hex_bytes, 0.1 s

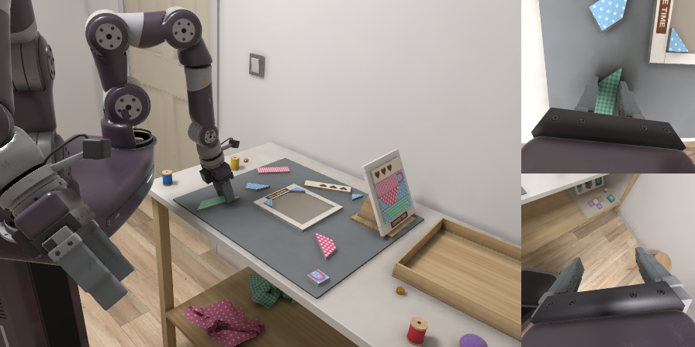R -156 336 384, 65 73 -20, 21 -42 -88, 94. L -77 604 1088, 26 94 20, 60 0 -80, 36. Base. Camera 1432, 2 44 90, 100 -5 0

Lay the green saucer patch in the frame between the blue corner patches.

8008008008008008000008107FF7D1800800800A90800800800
